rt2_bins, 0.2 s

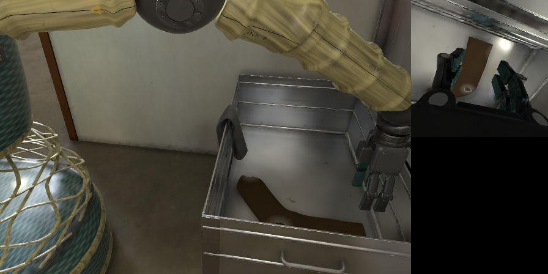R 939 120 345, -1 0 -100, 2 -100 0, 64. Camera 677 -470 858, -16 81 -56, 98 19 -1

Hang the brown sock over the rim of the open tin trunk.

0 128 128 114 128 128 128 108
